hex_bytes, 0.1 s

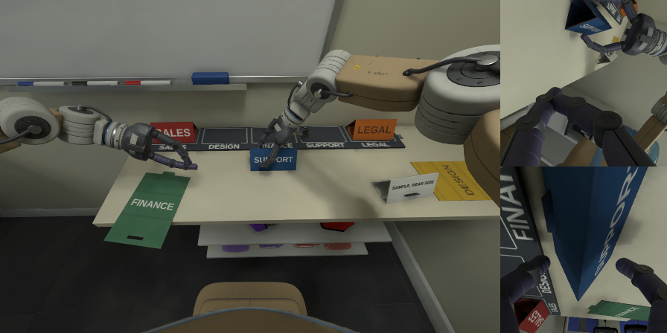R 36 435 415, -48 88 1, 6 4 -100, 67, tips 0 -43 146, 0 41 147. L -150 345 323, 91 41 1, 38 -86 35, 0, tips 0 -24 138, 0 -31 157. Base. Head 0 50. Camera 1238, 0 77 64, 100 0 0

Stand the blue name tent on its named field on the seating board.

7CA80976E82089E6F40008007717F68008957EB800800800800800800FF68008248258008287FE800800800800800
